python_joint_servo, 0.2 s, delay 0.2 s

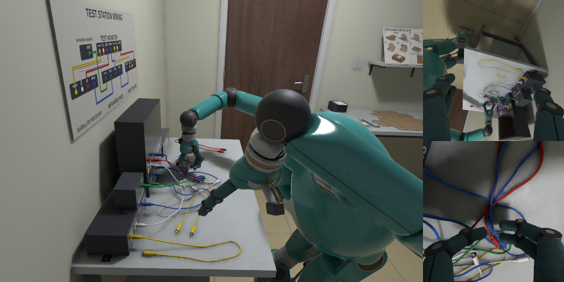R joints 105 74 -79 107 97 -81 -164, 495 -221 35, -4 4 -100, -77 -64 1, 18, tips 0 -18 130, 12 16 130, -12 16 130. L joints 144 123 -84 109 -48 102 44, 350 386 298, 12 -41 -90, 96 26 1, 126, tips 0 75 145, 12 -74 147, -12 -74 147. Torso joints 383. Base. Camera 418 820 613, -1 -92 -38, -100 0 4
right.servo_j([1.837, 1.287, -1.376, 1.862, 1.693, -1.406, -2.857])
right.gripper.move(0.018)
right.move_thumb(0.000, -0.018, 0.130)
right.move_index(0.012, 0.016, 0.130)
right.move_middle(-0.012, 0.016, 0.130)
left.servo_j([2.506, 2.142, -1.471, 1.911, -0.842, 1.781, 0.764])
left.gripper.move(0.126)
left.move_thumb(0.000, 0.075, 0.145)
left.move_index(0.012, -0.074, 0.147)
left.move_middle(-0.012, -0.074, 0.147)
torso.move(0.383)
base.move(0.000, 0.000, 0.000)

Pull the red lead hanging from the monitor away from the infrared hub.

right.servo_j([1.824, 1.295, -1.378, 1.861, 1.686, -1.396, -2.868])
right.gripper.move(0.019)
right.move_thumb(0.000, -0.020, 0.130)
right.move_index(0.012, 0.018, 0.130)
right.move_middle(-0.012, 0.017, 0.131)
